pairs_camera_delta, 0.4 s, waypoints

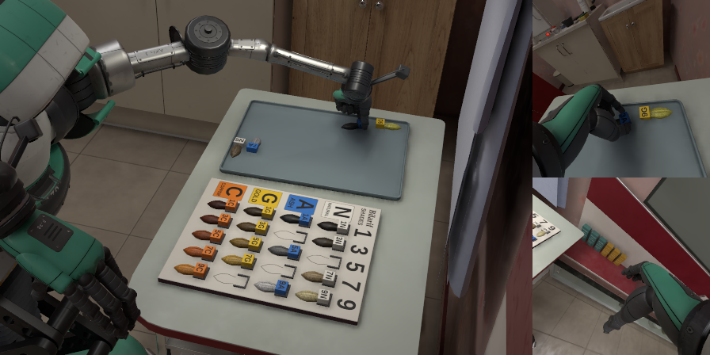R -212 145 813, -2 79 62, 97 18 -19, 96, tips 15 -12 123, 21 106 124, 4 106 125, -13 107 122, -28 104 102. L 231 -140 1687, 21 71 67, 19 65 -74, 11, tips 15 -28 125, 15 -64 126, 6 -44 74, -10 -40 66, -22 -39 59. Base. Camera 950, 2 -79 -62

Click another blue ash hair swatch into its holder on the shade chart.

R: position x=+0 y=+0 z=+0 | L: position x=+0 y=-3 z=-2 rotation rx=+0.0 ry=+0.0 rz=+0.1 grip=-11 thumb thumb_x=+2 thumb_y=-24 thumb_z=-8 index index_x=+4 index_y=+24 index_z=-9 middle middle_x=+0 middle_y=+0 middle_z=-3 ring ring_x=+0 ring_y=+0 ring_z=-3 little little_x=+1 little_y=-1 little_z=-4 | base forward=+0 left=+0 turn_left=+0.0
